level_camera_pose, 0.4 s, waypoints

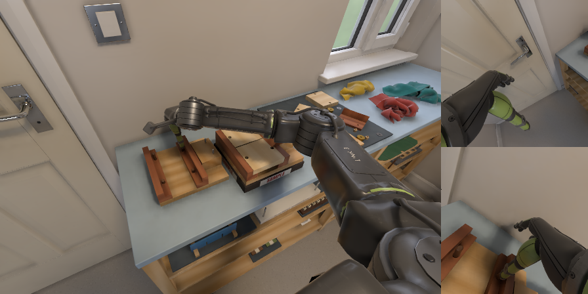R -158 438 541, -13 96 25, -46 -28 84, 96, tips 13 -14 122, 24 106 124, 6 106 125, -10 40 66, -21 39 59. L -500 198 178, 1 100 0, 45 0 -89, 96, tips 15 12 123, 21 -106 124, 4 -106 125, -13 -107 122, -28 -104 102. Base. Camera 516, 0 68 73, 100 0 0
R461609385487596525454472584096t500500500i500500500m500500500r500500500l500500500 L375550295501600500545500411096t500500500i500500500m500500500r500500500l500500500 B500500500

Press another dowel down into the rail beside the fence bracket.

R461613385487596526454471584096t504503501 Lt500499500
